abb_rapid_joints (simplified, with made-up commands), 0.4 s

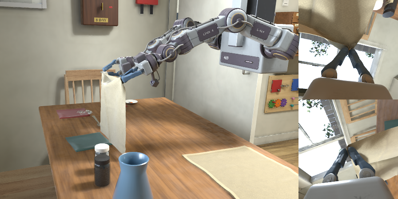R joints 109 -13 13 55 19 22 -87, 684 -92 272, 97 0 -26, -26 0 -97, 1. L joints 116 -8 7 58 11 4 3, 683 149 287, 88 1 -47, 0 100 1, 2. Torso joints 481. Base. Camera 993 1073 463, -39 -89 -25, -92 39 3
T_ROB_R: MoveAbsJ [108.6,-13.1,13.5,54.9,19.5,22.3,-86.7], v10, fine, tool0;
T_ROB_R: g_MoveTo 1.4;
T_ROB_L: MoveAbsJ [116.1,-7.8,6.9,58.0,10.5,4.1,2.8], v10, fine, tool0;
T_ROB_L: g_MoveTo 1.8;
Set_torso [481.4];
Set_base [0.0,0.0,0.0];

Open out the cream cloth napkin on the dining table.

T_ROB_R: MoveAbsJ [108.5,-13.0,13.5,54.8,19.4,22.3,-86.7], v10, fine, tool0;
T_ROB_R: g_MoveTo 0.3;
T_ROB_L: g_MoveTo 5.4;
Set_base [-0.2,0.3,0.0];
